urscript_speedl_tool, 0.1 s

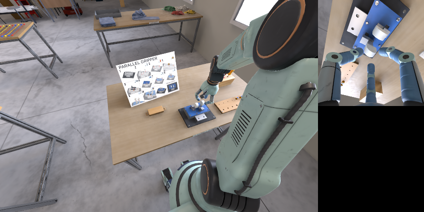R 285 525 427, 4 100 3, -33 -1 94, 38, tips 0 -27 147, 24 14 147, -23 13 147. Base. Camera 658, 0 81 58, 100 0 0

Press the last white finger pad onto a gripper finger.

speedl(in_tool([0.000, 0.000, -0.009, 0.00, 0.00, 0.00]), a=5)
rq_move(187)
set_thumb([0.000, 0.000, 0.000])
set_index([0.000, 0.000, 0.000])
set_middle([0.000, 0.000, 0.000])
set_base([0.000, 0.000, 0.00])
